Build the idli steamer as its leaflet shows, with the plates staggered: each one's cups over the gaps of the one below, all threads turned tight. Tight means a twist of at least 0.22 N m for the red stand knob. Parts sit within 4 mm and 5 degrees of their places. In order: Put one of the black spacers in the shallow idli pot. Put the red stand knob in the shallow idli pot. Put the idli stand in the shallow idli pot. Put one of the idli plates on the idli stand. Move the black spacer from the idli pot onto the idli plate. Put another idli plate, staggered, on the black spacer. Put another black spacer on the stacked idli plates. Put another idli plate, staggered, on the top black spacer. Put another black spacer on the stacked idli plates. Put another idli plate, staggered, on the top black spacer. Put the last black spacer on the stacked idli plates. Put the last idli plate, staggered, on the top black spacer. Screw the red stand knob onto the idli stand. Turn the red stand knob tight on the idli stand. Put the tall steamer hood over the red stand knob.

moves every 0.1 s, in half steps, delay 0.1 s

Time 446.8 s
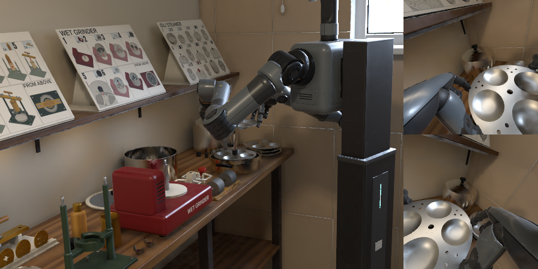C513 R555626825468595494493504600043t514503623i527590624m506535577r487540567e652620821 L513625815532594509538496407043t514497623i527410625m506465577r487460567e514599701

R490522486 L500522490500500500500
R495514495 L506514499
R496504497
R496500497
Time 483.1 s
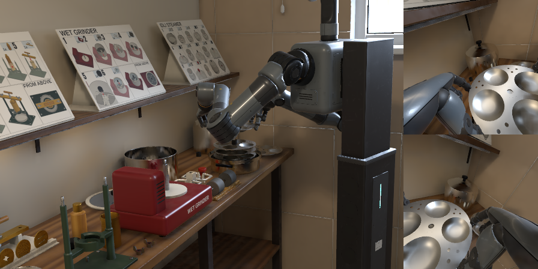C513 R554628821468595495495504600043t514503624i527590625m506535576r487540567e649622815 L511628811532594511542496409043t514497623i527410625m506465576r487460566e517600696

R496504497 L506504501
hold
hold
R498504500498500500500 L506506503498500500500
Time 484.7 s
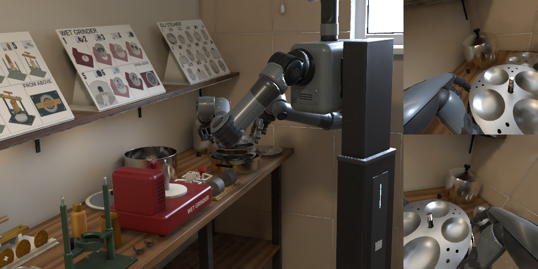C513 R555642821468594493495506600042t515503624i527589625m506535576r487540567e656623814 L511642811533594509542494409043t515497623i527411625m506465576r487460566e521604695

R523500512 L478500499
R515500508 L484500502
L494498501
hold
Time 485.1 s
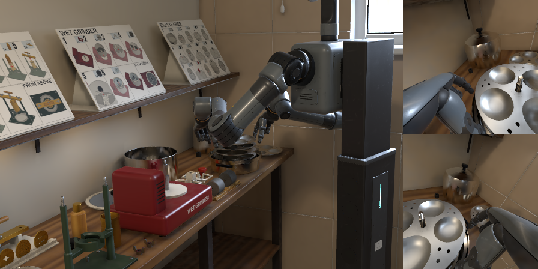C513 R558642822468594493495506600042t517503624i527588625m506535576r487540567e660623814 L507642811532594509542494409042t517497623i527411625m506465576r487460566e520603695

hold
R506494501 L492488499t500497500i500501500m500491499
R514488500 L489474504500498500500t500491500i500507500
R527490496500504500500 L504464537500492500500t500489500i499510500
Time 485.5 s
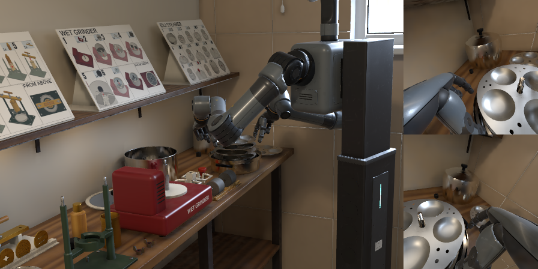C513 R559641822468594493495506600042t517503624i527588625m506535576r487540567e660623814 L506640811532594509542494410043t517496623i527411625m506461575r487460566e519603695

R537496494502510500500 L525460573500484498500t500496500i499509500
R535502495502510500500 L537462599500480498500t500497500i500504500
R525506496502508500500 L540468611500478498500t500498500i500502500
R511506496 L533490616500476500500t500498500
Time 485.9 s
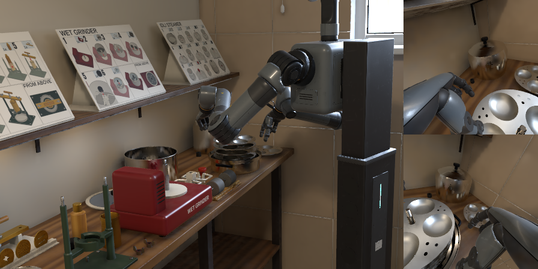C513 R566640821467594496501505600042t517503624i527588625m506535576r487540567e665623812 L511632827533594513553494415033t517488623i526421625m506456575r487460566e518605709

R502502498 L521516616500474500500t500501500i500502499
L497540611500474498500t500497500i500506499m500500499r500500499e522496605
L474556603500476498500t500499500i500500499m500500499r500500501
L446560589502476500500i500499500m500499500
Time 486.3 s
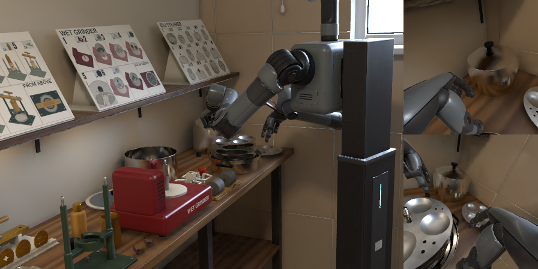C513 R566641821467594497502504600042t517503624i527588625m506535576r487540567e666623811 L513637852531593518568492427029t517486623i526424624m506456575r487460566e522605733

L426556576502476500500m500500501r500500501
L416550562502478500500
L418542548502480500500
L437530531502484502500
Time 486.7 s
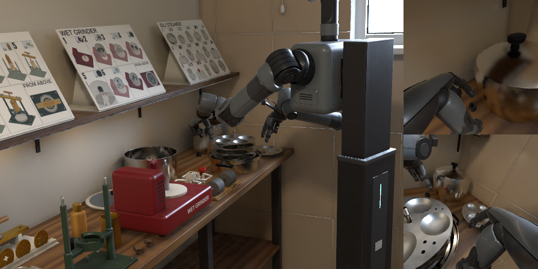C513 R566641821467594497502504600042t517503624i527588625m506535576r487540567e666623811 L497648869529593523579491439030t517486624i526422625m506456575r487460567e527599753

L459516518502490502500
L479508507m500500499
hold
hold
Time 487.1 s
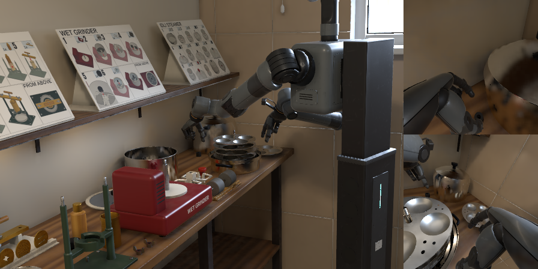C513 R566641821467594497502504600042t517503624i527588625m506535576r487540567e666623811 L490651873527593525582491444030t517486623i526422625m506456575r487460567e531592763

hold
R500502500 L500502500
R500512500e501508506 L500510500e500506502
R500526500e501524506 L500526500e498522502
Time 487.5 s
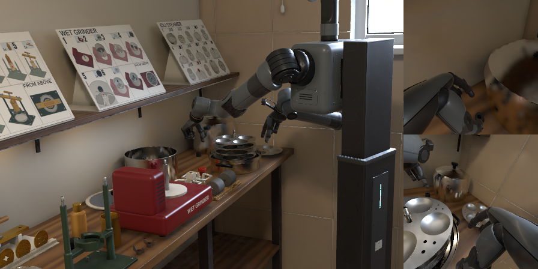C513 R566641821467594497502504600042t517503624i527588625m506535576r487540567e666623811 L490652873527593526582492444030t517486623i526422625m506456575r487460567e531592763

R500538500e502538502 L500540500e500536502
R500542500e500542500 L500542500e500540502
R500534500e500538500 L500534500e498538500
R502518500e498524502 L500518500e498522500
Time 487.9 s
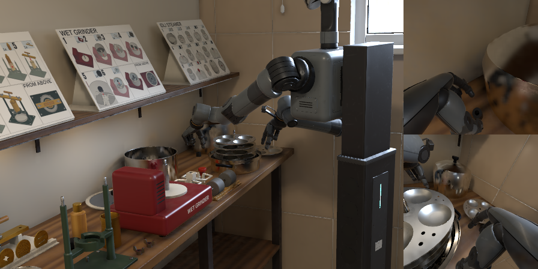C513 R566650821467594497502504600042t517503624i527588625m506535576r487540567e667630812 L490660873527593525582491444030t517486623i526422625m506456575r487460567e531599763

hold
hold
R500500500
hold
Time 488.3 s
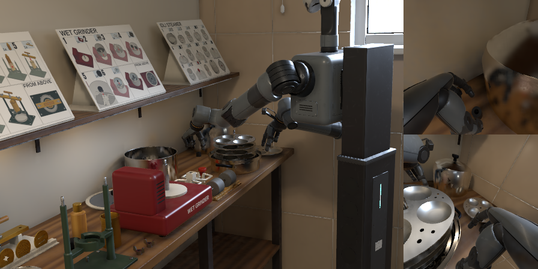C513 R566651821467594497502504600042t517503624i527588625m506535576r487540567e666633812 L490661873527593526582492444030t517486623i526422625m506456575r487460567e531602763

Lt500499500i500501500
L500510498t500495500i500505500
L500526498
L500536498t500495500
L500536498t500496500i500504500
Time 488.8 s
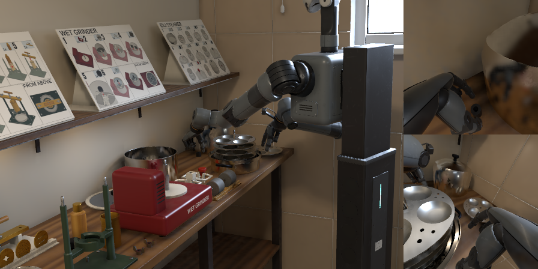C513 R566651821467594497502504600042t517503624i527588625m506535576r487540567e666633812 L490665872527593526582491444024t517482624i526427625m506456575r487460567e532602764

L500526498t500496500i500504500
hold
Lt500496500i500503500
Lt500496500i500504500
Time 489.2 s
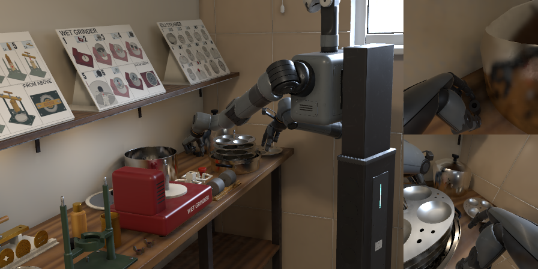C513 R566651821467594497502504600042t517503624i527588625m506535576r487540567e666633812 L490669872527593526582492444018t517478624i526430625m506456575r487460567e534601766

hold
Lt500496500i500504500
Lt499496500i499504500
Lt499496500i499504500
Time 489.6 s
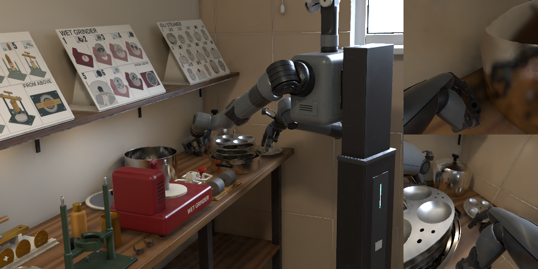C513 R566651821467594497502504600042t517503624i527588625m506535576r487540567e666633812 L490669872527593526583492444013t517474624i525433625m506456575r487460567e534601766

Lt500496500i500505500
Lt500496500i500505500
Lt500498499i500502499
Lt500495498i499506498m500500499r500500498
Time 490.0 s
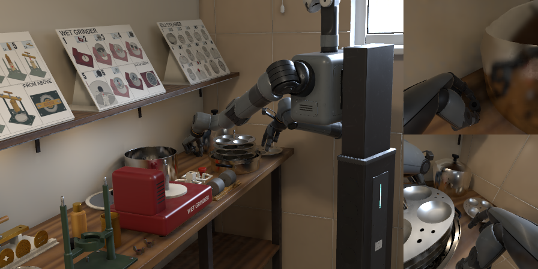C513 R566651821467594497502504600042t517503624i527588625m506535576r487540567e666633812 L490669872527593526583492444009t517471624i525435626m506456575r487460567e534601766

Lt501491498i499509497m500500497r500500497
R500494500e500494500 L500496498498500500500t501491498e501490504
R500478500e500478500 L500482498m500500497r500500497e501476504
R500464500e500464500 L500464500t501494498i499506498m500500497r500500497e502462502
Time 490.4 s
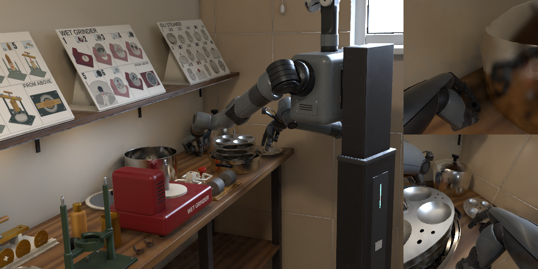C513 R566650821467594497502504600042t517503624i527588625m506535576r487540567e666632812 L490668872527593525583491444007t516470623i525436625m506456572r487460564e535600766

R500458498e500458500 L502456500t502497499i500503499m500500497r500500497e500458500
R500462498e500460500 L502460498m500500497r500500497e500460500
R500476500e500474500 L500476500r500499498e502472502
Le502490502
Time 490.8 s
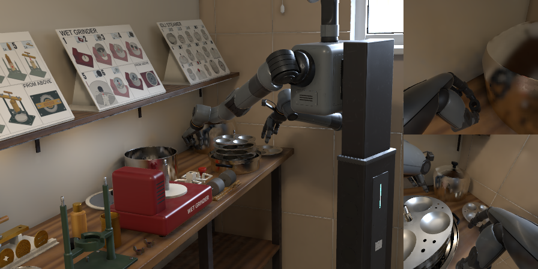C513 R566641821467594497502504600042t517503624i527588625m506535576r487540567e666624812 L490659872527593525583492444008t517471623i525435625m506456568r487460561e535592766

Lt500497499r500499500
hold
hold
hold
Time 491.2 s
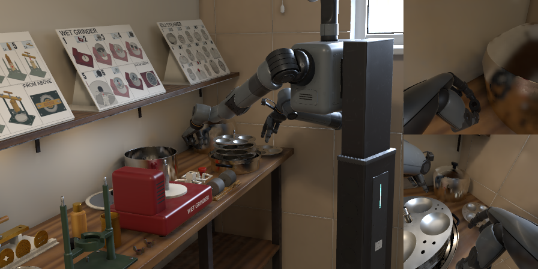C513 R566641821467594497502504600042t517503624i527588625m506535576r487540567e666623812 L490659872527593525582491444008t516471623i525435625m506456568r487459560e535591767

L500484498
L503468496
L516452486500504500500
L535442473500510500500m500500501
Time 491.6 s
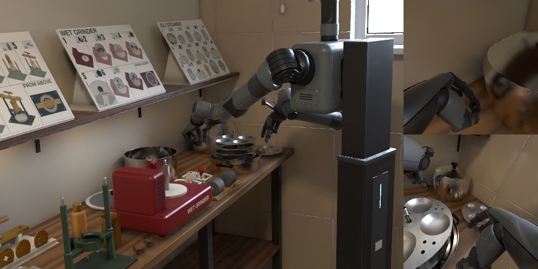C513 R566641821467594497502504600042t517503624i527588625m506535576r487540567e666623812 L491655872527593525582492444008t516471623i525435625m506456568r487459560e532592764

L558442452500516498500t501495499i499505499
L578448437500522498500t501494499m500500499e472544407
L588450431500524500500i499506499r500500499
L592452429500526498500t501493499i499507498m500500497r500499498
